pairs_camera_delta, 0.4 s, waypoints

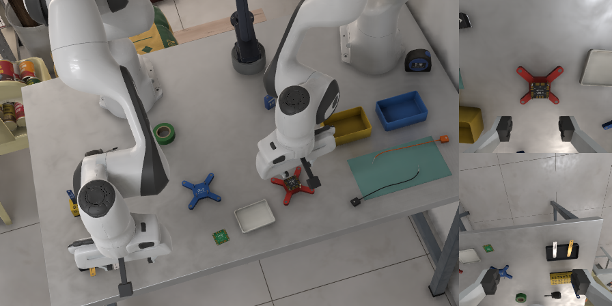R -215 234 1525, 9 54 83, -98 18 0, 80. L 168 37 1769, 10 55 83, -91 38 -14, 52. Camera 2466, -10 -54 -83

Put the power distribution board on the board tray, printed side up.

L: position x=-9 y=+11 z=+34 rotation rx=-0.1 ry=-0.9 rz=-0.7
